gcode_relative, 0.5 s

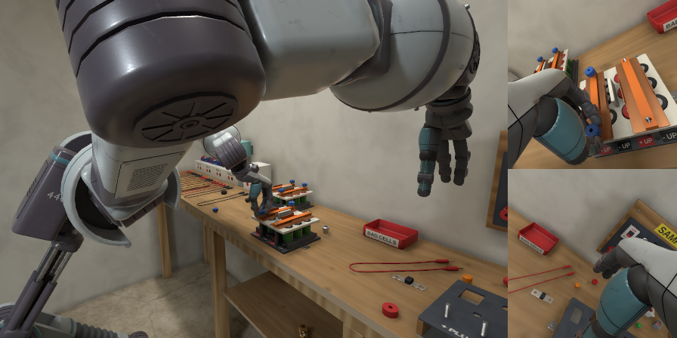R 583 -637 312, 0 0 -100, 100 0 0, 119, tips 21 -14 152, 30 130 154, 6 130 155. L 547 -99 112, 0 0 -100, -98 -20 0, 16, tips 21 -39 153, 34 -75 155, 9 -75 154. Base. Camera -54 -834 464, 60 77 -20, 78 -62 -3

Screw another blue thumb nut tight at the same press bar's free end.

T2 G91 G1 X0.0 Y0.0 Z0.0 A0.0 B0.3 C-21.0 S0.5
T2 M100 (middle) 0.4 1.0 0.0
